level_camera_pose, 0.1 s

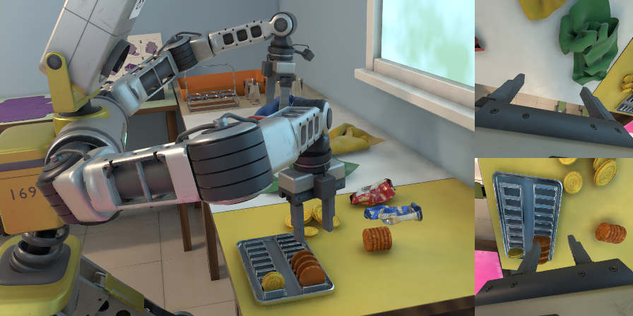R 105 439 786, 1 100 -1, 86 0 51, 54. L 79 333 1282, -14 99 -3, 21 0 -98, 110. Base. Camera 514, -3 35 94, 100 7 0
R526610447501600499586500551054 L520583570486599497521500402110 B500500500

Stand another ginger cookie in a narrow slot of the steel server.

R533610449501600499567500574054 L520583571
